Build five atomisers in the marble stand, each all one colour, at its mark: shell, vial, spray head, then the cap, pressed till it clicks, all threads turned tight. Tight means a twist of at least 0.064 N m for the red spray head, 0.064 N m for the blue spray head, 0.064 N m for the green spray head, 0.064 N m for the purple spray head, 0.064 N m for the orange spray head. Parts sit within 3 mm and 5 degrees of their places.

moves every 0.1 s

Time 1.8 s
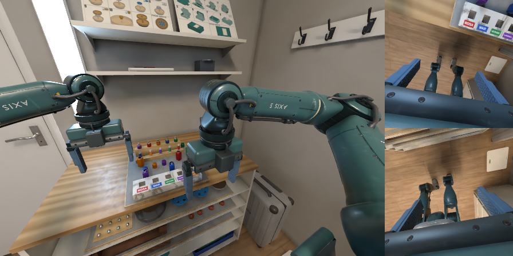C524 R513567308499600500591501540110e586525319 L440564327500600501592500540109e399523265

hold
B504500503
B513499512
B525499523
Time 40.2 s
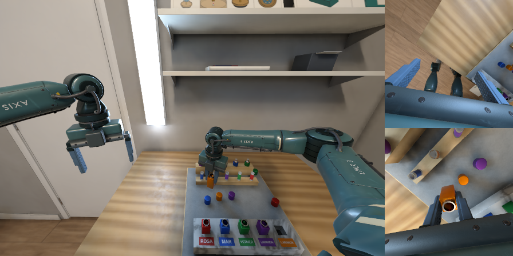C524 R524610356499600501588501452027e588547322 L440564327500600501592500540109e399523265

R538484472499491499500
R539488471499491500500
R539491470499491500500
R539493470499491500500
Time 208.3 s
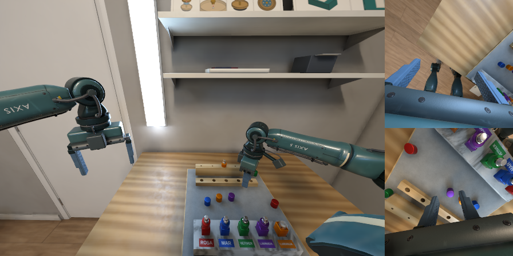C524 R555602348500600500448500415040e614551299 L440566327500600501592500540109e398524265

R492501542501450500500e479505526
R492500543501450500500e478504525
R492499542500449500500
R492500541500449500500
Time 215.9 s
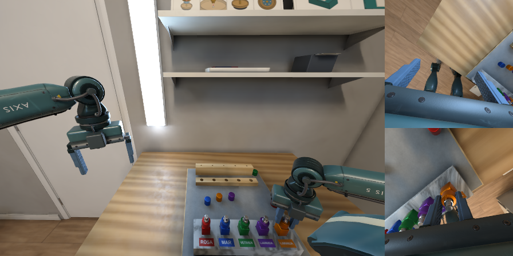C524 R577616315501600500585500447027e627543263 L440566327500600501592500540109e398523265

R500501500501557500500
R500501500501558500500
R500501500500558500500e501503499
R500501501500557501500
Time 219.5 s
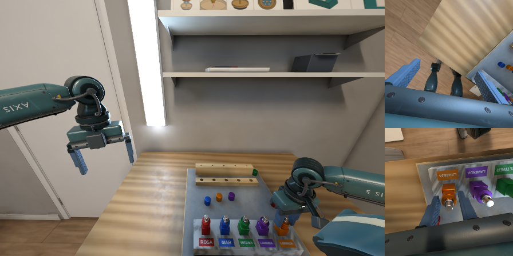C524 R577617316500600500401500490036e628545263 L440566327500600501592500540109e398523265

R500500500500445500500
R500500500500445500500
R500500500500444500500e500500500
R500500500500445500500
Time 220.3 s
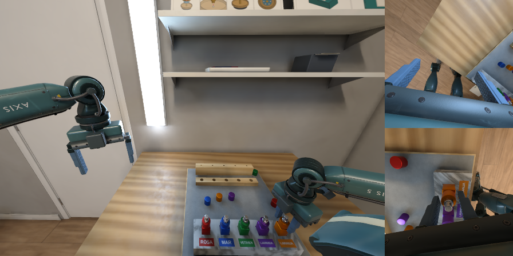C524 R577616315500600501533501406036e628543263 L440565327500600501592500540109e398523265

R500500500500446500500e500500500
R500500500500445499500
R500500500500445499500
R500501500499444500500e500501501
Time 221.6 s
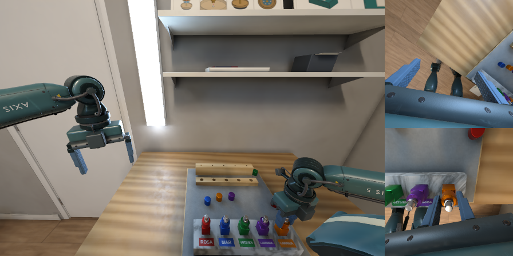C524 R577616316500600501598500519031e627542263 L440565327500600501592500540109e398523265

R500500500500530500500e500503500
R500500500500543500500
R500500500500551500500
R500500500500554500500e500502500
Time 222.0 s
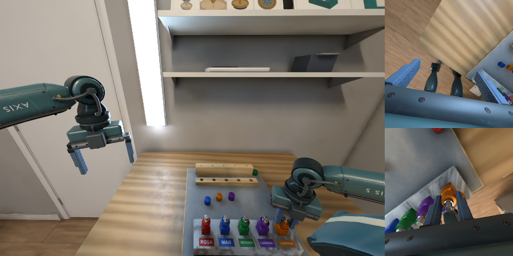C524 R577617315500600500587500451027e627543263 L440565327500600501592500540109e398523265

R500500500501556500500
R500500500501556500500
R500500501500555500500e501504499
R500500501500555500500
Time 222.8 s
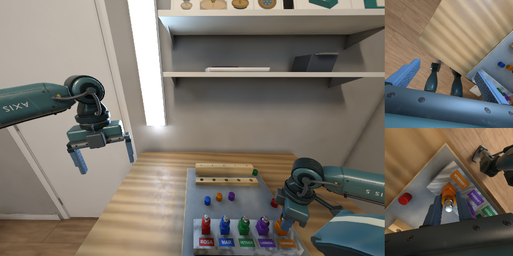C524 R577617315500600501440501420027e628544263 L440565327500600501592500540109e398523265

R500500501501555500500
R501500501500555500500e500504500
R501500501500555500500
R500500500501555500500
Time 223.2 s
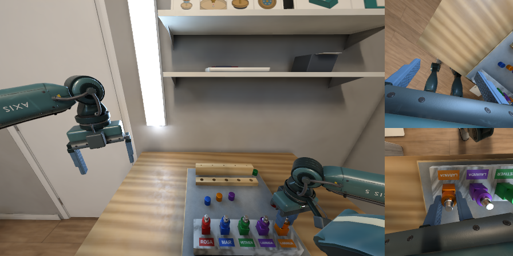C524 R577617316500600500400500492027e628545263 L440565327500600501592500540109e398523265

R500500500501555500500
R500500500500555500500e500504500
R500500500500555500500
R500500500500555500500
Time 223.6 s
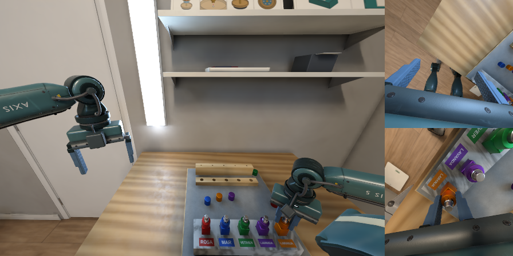C524 R577617315500600501428500569027e628546262 L440565327500600501592500540109e398523265

R501500500500555500500
R501500500500555500500e499503501
R500500500500555499500
R500500500500555499500
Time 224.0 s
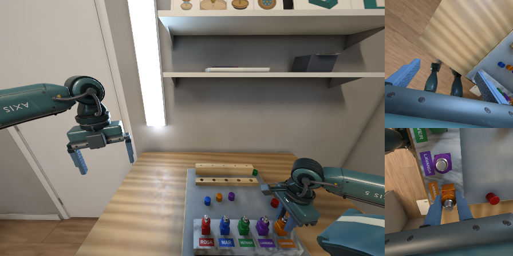C524 R577617316500600501504499600027e628546263 L440566327500600501592500540109e398523265

R500500500500551500500e501504499
R500500500500532500500
R500500500500511500500
R500500500500502500500
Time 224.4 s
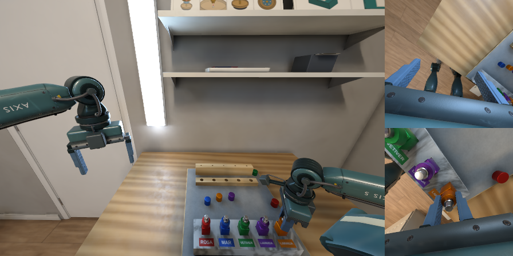C524 R577617315500600500542500591027e628547262 L440566327500600501592500540109e398523265

hold
R500500500500497500510
R500500500500485500509
R500500500500470500500
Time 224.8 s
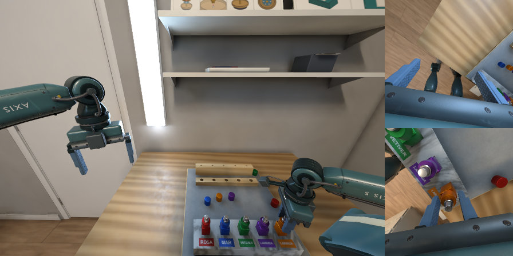C524 R577617316500600500527500596036e628547262 L440566327500600501592500540109e398523265

R500500500500457500500
R500499500500449500500e501500498
R500500500500445500500
R500500500500445500500
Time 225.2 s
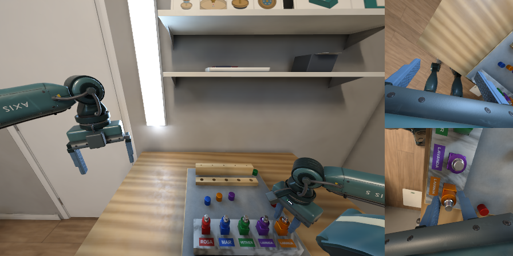C524 R577617315500600500451500587036e628546262 L440565327500600501592500540109e398523265

R500500500500445500500
R500500500500445500500e500500500
R500500500500444500500
R500500500500444500500
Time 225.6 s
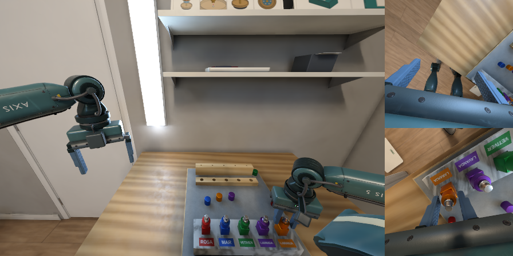C524 R577617316500600501405500531036e628545263 L440565327500600501592500540109e398523265

R500500500500445500500e500501500
R500500500500445500500
R500500500500445500500
R500500500500444500500
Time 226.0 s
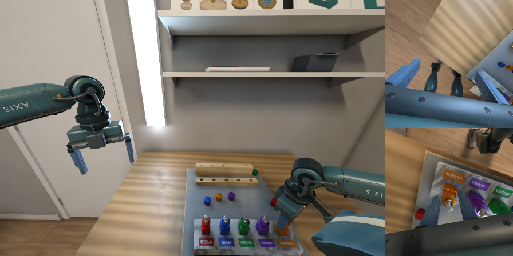C524 R577617316500600500420500440036e628545263 L440565327500600501592500540109e398523265

R500500500500444500500e500500500
R500500500500445500500
R500500500500445500500
R500500500500445500500e500499500
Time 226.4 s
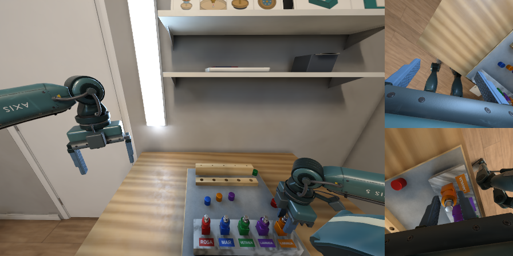C524 R577617315500600500491500400036e628544263 L440565327500600501592500540109e398523265

R500500500500445500500
R500500500500445500500
R500500500500444500500e500500500
R500500500500445500500
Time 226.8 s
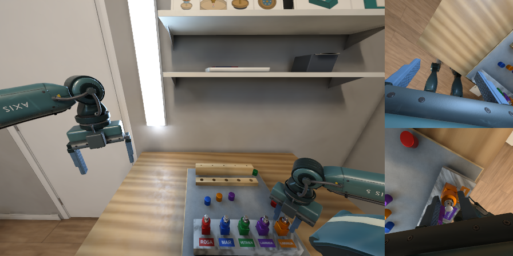C524 R577617315500600501561500421036e628543263 L440565327500600501592500540109e398523265

R500500500500445500500
R500500500500445499500
R500500500500444499500e500500501
R500500500499449500500
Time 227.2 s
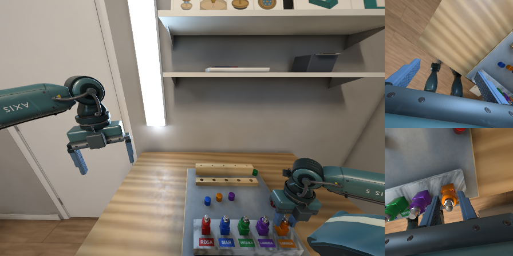C524 R577617316500600501600500503036e627543263 L440566327500600501592500540109e398523265

R500500500499468500500
R500500500500489500500
R500500500
hold
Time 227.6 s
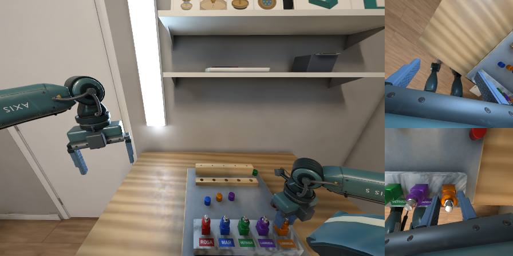C524 R577617316500600501598500522036e627542264 L440566327500600501592500540109e398523265

R500500500500503500485
R500500500500515500500
R500500500500530500500e500502500
R500500500500543500500
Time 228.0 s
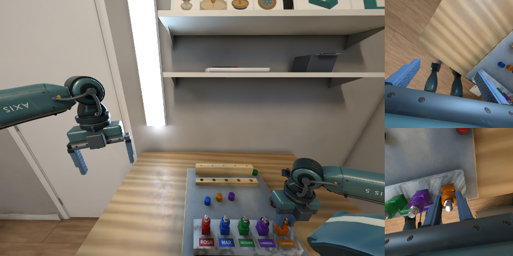C524 R577617316500600500599500490027e627543264 L440566327500600501592500540109e398523265

R500500500500551500500
R500500500500555500500e500502500
R500500500500556500500
R500500500501555500500e501503497
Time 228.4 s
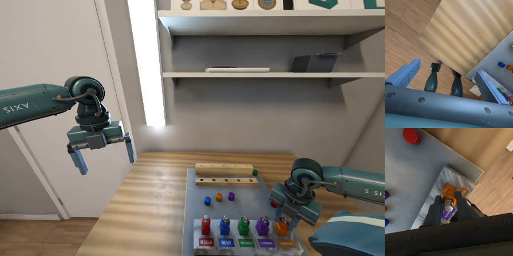C524 R577617315500600500559500419027e627543264 L440566327500600501592500540109e398523265

R500500500501555500500
R500500500501555500500
R500500501500555500500e501502500
R500500501500555500500
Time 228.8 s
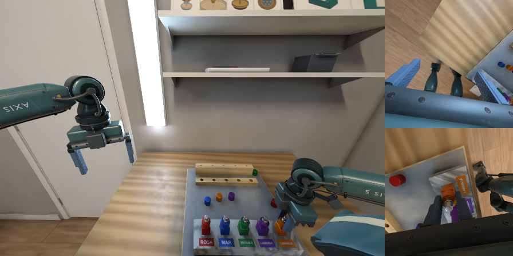C524 R577617315500600500478500402027e628544263 L440566327500600501592500540109e398523265

R500500501501555500500
R500500500501555500500e500504498
R500500500501556500500
R500500500501555500500
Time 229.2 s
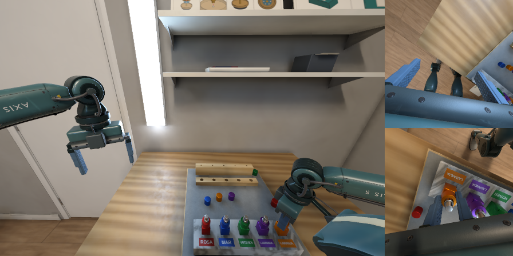C524 R577617315500600501412501452027e628545263 L440565327500600501592500540109e398523265

R500500501501555500500
R500500501501555500500e500503500
R500500500500555500500
R500500500500555500500
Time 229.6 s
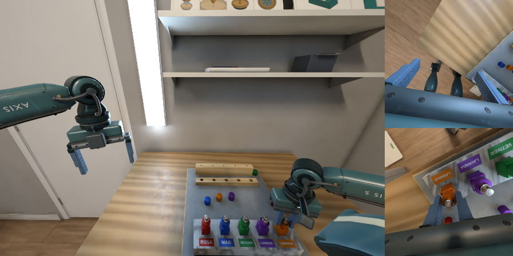C524 R577617315500600501406500533027e628546263 L440566327500600501592500540109e398523265

R500500500501556500500e501503498
R500500500501556500500
R501500500500555500500
R501500500500555500500
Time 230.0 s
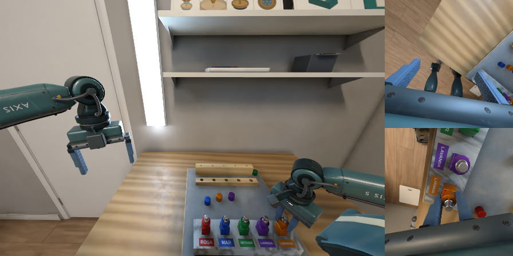C524 R577617315501600501463500593027e628546263 L440566327500600501592500540109e398523265

R500500500500555500500e501504499
R500500500500555500500
R500500500500552500500
R500500500500532500500
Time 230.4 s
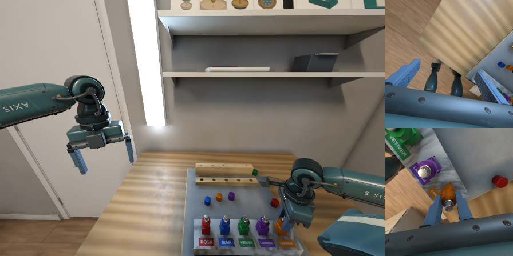C524 R577617315501600500539499592027e628547263 L440565327500600501592500540109e398523265

R500500500500511500500
hold
hold
R500500500500485500510
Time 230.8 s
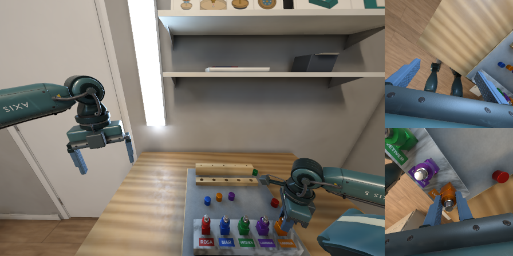C524 R577617315501600500539499592027e628547263 L440565327500600501592500540109e398523265

R500500500500468500509e500502500
R500500500500456500500
R500500500500449500500
R500500499500445500500e500498499
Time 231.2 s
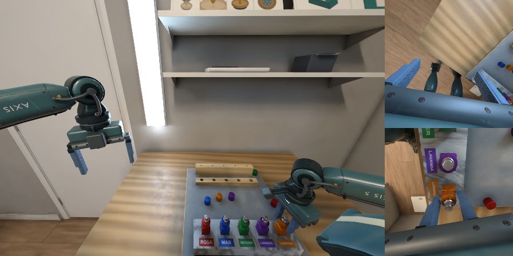C524 R577617315500600501471500596036e628546263 L440566327500600501592500540109e398523265

R500500500500445500500
R500500500500445500500
R500500500500445500500e499500501
R500500500500445499500
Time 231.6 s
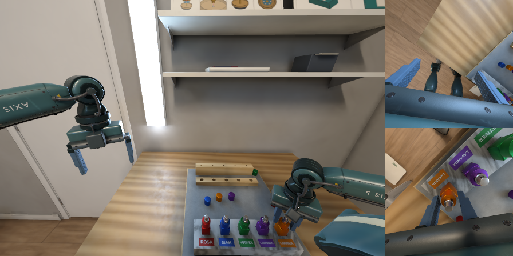C524 R577617315500600501409500541036e628545263 L440565327500600501592500540109e398523265

R500500500500445500500
R500500500500445500500e501500498
R500500500500445500500
R500500500500445500500
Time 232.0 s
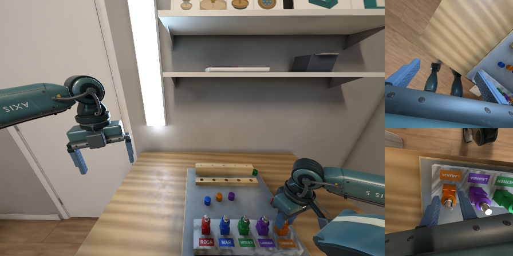C524 R577617315500600501409500459036e628545263 L440565327500600501592500540109e398523265

R500500500500445500500
R500500500500445500500e500500500
R500500500500445500500
R500500500500445500500
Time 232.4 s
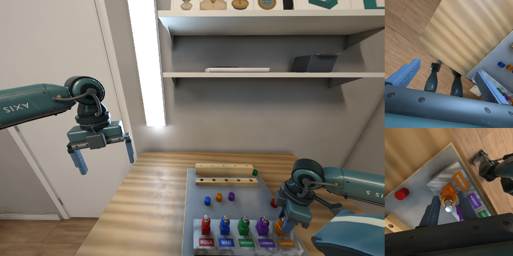C524 R577617315500600501470501405036e628544263 L440566327500600501592500540109e398523265

R500500500500445500500e500500500
R500500500500445500500
R500500500500444499500
R500500500500445499500e499499503
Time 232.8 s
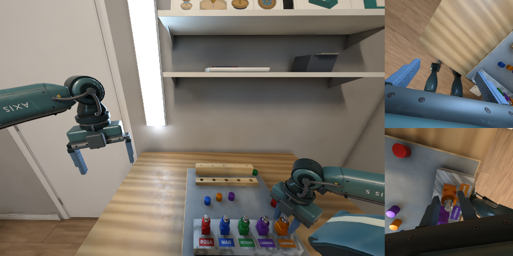C524 R577617315500600501543501410036e627543263 L440565327500600501592500540109e398523265

R500500500500445500500
R500500500500445500500
R500500500499445500500e501500500
R500500500499445500500
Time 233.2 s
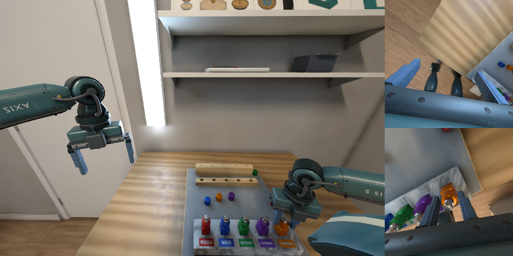C524 R577617315500600500598500482036e627543264 L440566327500600501592500540109e398523265

R500500500500449500500
R500500500500469500500
R500500500500489500500
hold
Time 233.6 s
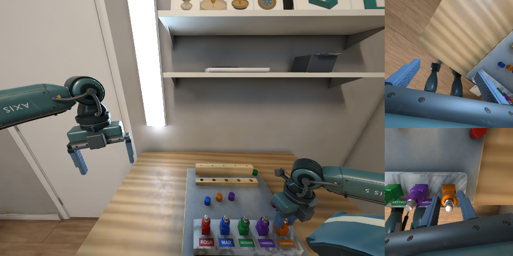C524 R577617315500600500598500521036e627542264 L440566327500600501592500540109e398523265

hold
R500500500500515500485
R500500500500530500500e501504498
R500500500500540500500
